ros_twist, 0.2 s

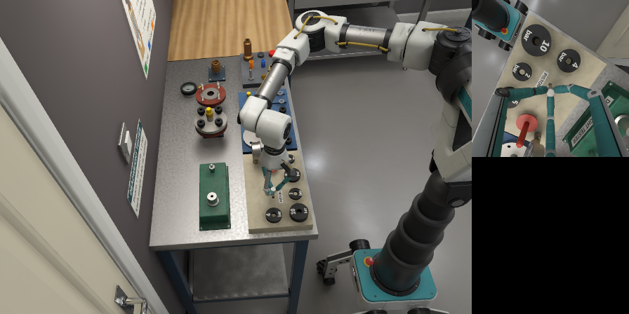R 494 -85 84, 0 0 -100, 100 3 0, 11, tips 0 -12 197, 11 7 198, -10 6 198. Base. Camera 565 634 1145, 3 -63 -78, -100 2 -6

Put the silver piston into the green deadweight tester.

twist: {linear: {x: -0.001, y: -0.002, z: 0.007}, angular: {x: 0.00, y: 0.00, z: 0.00}}
gripper: {position: 0.029}
thumb: {thumb_x: 0.000, thumb_y: 0.000, thumb_z: 0.000}
index: {index_x: 0.000, index_y: 0.000, index_z: 0.000}
middle: {middle_x: 0.000, middle_y: 0.000, middle_z: 0.000}
cmd_vel: {linear: {x: 0.000, y: 0.000}, angular: {z: 0.00}}
